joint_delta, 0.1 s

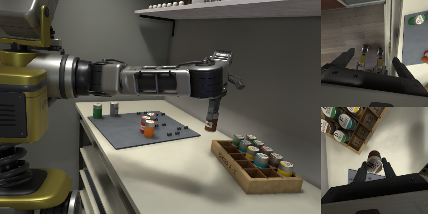R joints 76 123 -70 97 -81 97 104, 161 -618 180, 0 0 -100, -79 62 0, 42. L joints 117 20 -91 92 -64 97 -106, 402 37 272, 0 0 -100, 0 -100 0, 110. Torso joints 393. Base. Camera -685 -275 444, 95 -16 -27, -14 -99 10

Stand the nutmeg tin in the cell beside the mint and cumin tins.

R505538477422492497392494 B500500500
